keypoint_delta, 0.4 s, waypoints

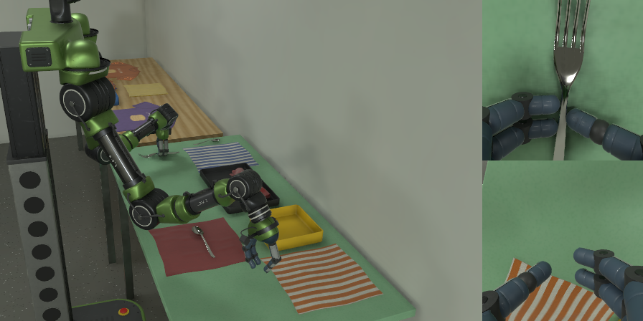R 82 869 1170, 0 100 0, -77 0 64, 22, tips 0 -20 145, 12 19 147, -12 19 147. L -345 1011 2187, -8 100 -3, -37 0 93, 6, tips 0 12 129, 12 -11 131, -12 -11 131. Base. Camera 1014, 1 43 90, 100 -3 0

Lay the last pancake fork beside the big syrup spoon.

R500500500497500503504500497t500500500i500500500m500500500 L500500500502500494498500505t500493496i500505498m500506498 B500500500
